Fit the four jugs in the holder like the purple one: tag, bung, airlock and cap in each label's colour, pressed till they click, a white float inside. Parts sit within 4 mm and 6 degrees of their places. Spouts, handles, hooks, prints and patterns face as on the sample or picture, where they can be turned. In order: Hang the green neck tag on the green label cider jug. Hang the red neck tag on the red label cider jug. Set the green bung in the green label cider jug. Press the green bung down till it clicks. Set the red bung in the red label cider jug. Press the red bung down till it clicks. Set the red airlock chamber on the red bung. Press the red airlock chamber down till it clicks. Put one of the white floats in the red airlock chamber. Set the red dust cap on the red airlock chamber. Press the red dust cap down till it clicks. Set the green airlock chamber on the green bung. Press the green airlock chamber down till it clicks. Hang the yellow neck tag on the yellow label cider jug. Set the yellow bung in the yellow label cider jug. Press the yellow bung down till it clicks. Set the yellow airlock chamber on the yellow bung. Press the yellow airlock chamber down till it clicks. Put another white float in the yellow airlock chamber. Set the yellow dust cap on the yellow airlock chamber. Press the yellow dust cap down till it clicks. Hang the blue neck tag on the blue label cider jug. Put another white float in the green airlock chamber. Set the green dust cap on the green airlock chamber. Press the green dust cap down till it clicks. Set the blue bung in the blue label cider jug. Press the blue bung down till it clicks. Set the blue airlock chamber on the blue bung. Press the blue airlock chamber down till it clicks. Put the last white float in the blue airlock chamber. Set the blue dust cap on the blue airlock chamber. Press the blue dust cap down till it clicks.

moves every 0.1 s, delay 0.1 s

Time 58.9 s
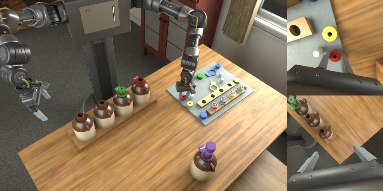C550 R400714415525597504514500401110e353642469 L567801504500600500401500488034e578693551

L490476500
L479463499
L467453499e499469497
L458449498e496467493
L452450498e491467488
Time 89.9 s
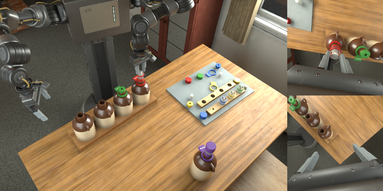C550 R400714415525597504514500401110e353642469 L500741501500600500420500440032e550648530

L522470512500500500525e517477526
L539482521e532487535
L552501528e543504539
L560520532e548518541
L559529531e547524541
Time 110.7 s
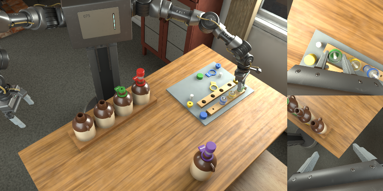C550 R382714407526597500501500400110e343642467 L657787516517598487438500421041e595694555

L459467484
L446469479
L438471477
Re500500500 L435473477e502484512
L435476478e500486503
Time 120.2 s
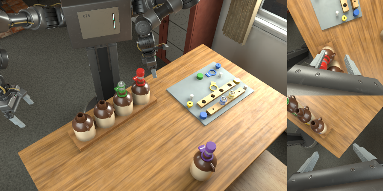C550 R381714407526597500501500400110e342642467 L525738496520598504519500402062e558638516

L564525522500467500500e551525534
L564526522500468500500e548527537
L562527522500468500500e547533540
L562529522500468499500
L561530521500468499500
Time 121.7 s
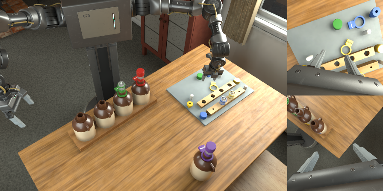C550 R381714407526597500501500400110e342642467 L611785526496598521599500517062e597684559

L532535508499484499500e498530490
L519528503499491500500
L509519499499495500500
L502510498
hold
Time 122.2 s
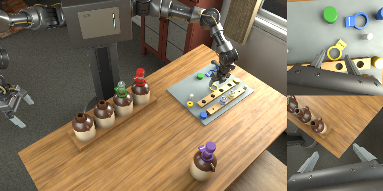C550 R382714407526597500501500400110e342642467 L620797529492598520594501533062e595693555

hold
hold
hold
L500507499
L500514498500501499500
L499517499
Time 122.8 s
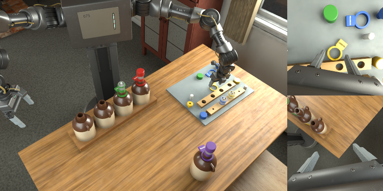C550 R381714407526597500501500400110e343642467 L620799528493598520594500533062e595695554

L499515499
L500511500
L500507500
hold
hold
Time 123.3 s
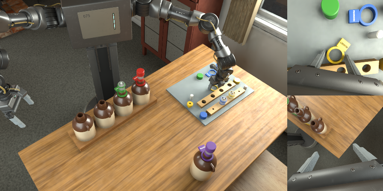C550 R382714407526597500501500400110e342642467 L620805528494598520595500532062e594698552

L500500500
hold
hold
L500500500500500500487
hold
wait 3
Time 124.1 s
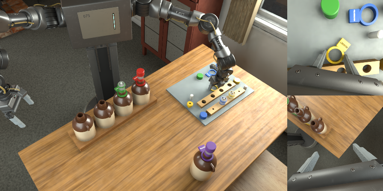C550 R381714407526597500501500400110e342642467 L620805528494598520595500532055e594698552

hold
L500495500500500500493
L500488500
L496479496500505500500
L488474488500514500500
L478472477500525500500
L469473467500536500500
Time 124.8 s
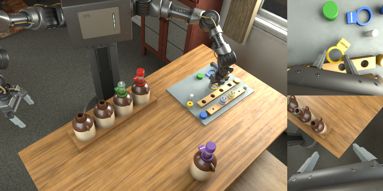C550 R382714407526597500501500400110e343642467 L618797525496598520598499522055e595692554

L463475461500542500500
L460476460500545501500
L460478462501545501500
L460479463500545500500
L460481464500544500500
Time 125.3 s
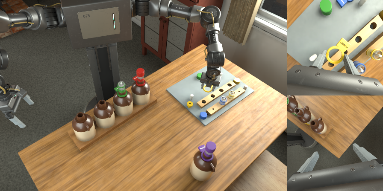C550 R381714407526597500501500400110e342642467 L600785507510598518588500453055e592684544

L458481464500545500500
L457482465500545500500
L457482467500544500500
L456483468500544500500e485485474
L455483469500545500500e485483476
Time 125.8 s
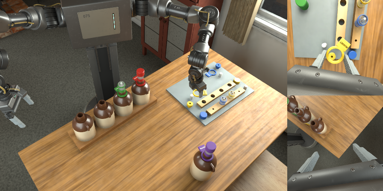C550 R381714407526597500501500400110e343642467 L580777490520598507533500406055e586678532

L454483471500545500500e484483477
L453484472500545501500e484485479
L453484473500545501500
L452484474500545500500
L451485476500545500500
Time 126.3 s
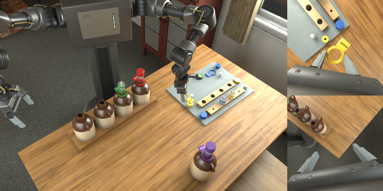C550 R381714407526597500501500400110e343642467 L558769477519598492460500408055e578671521

L450485478500545500500
L450486479500544501500
L449486481500544501500e482488483
L449487483500544500500e480488482
L448487485500545500500e478488482
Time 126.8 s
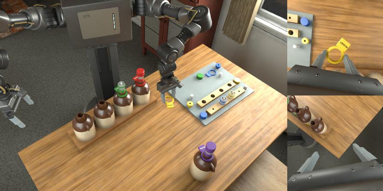C550 R381714407526597500501500400110e343642467 L534762466508598481408500460055e569665512

L447487486500545500500
L447487487500545501500
L446487489500545501500
L446488491500545501500
L445489493500545500500
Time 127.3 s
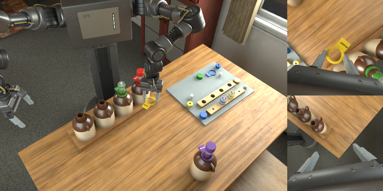C550 R381714407526597500501500400110e343642467 L508756460493598481406500533055e558662503

L445489494500545500500e466491481
L445490496500545500500e463489482
L445491497499545501500e461489483
L445492499500545501500
L445493500500545500500
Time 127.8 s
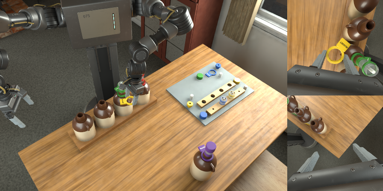C550 R381714407526597500501500400110e342642467 L482751457482598491453500588055e539657495

L445495501500544500500
L445497503500544500500
L449500504500541501500
L456505504499536501500
L468509504499526501500
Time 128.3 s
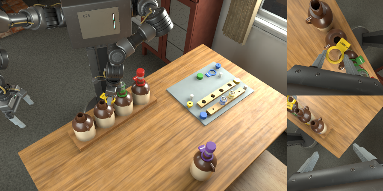C550 R381714407526597500501500400110e342642467 L456750458480598505523499597055e515655488

L480511503500516500500
L492509501500508500500
L497505500
L500502500
hold
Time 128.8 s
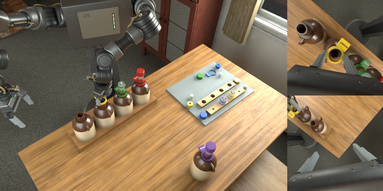C550 R381714407526597500501500400110e342642467 L449754459481598509543500590055e508657487

hold
hold
L501501500500499500500
L502503500500498499500
L502505501
L501506501
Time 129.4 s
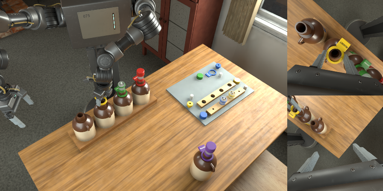C550 R381714407526597500501500400110e342642467 L449755459482598509541500591055e508658487

L500507501
L500507500
L500507500
L500506500
L500506500
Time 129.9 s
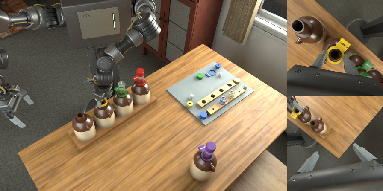C550 R381714407526597500501500400110e342642467 L449758459482598509541499591055e508660486

L500506500
L500506500
L500506500
L500506500
L500506501
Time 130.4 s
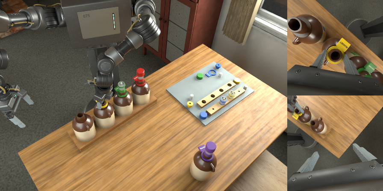C550 R381714407526597500501500400110e342642467 L449761459482598509541499591055e507662486

L500505501
L500503500
hold
hold
L500500501500500500512
hold
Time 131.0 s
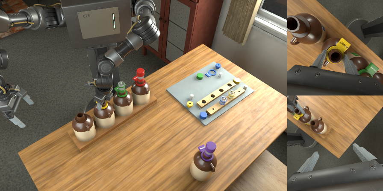C550 R381714407526597500501500400110e342642467 L449763459482598509541500591055e507663486

hold
hold
hold
L501495500
L501488500
L505482498499499500500
